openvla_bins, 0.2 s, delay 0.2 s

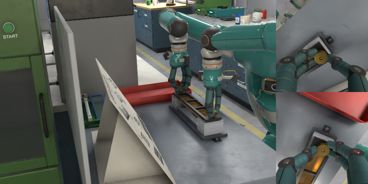R 166 -18 1356, 6 95 32, 74 -26 62, 18, tips 0 -17 145, 12 17 145, -12 18 146. L 238 63 1105, 6 95 31, -41 31 -86, 18, tips 0 18 145, 12 -18 146, -12 -17 146. Base. Camera 1334, -6 -95 -32

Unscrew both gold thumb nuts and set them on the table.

129 128 128 126 82 114 5 128 126 130 128 129 129 128 129 128 129 128 128 125 85 113 5 128 128 128 128 128 128 128 128 128 128 128 128
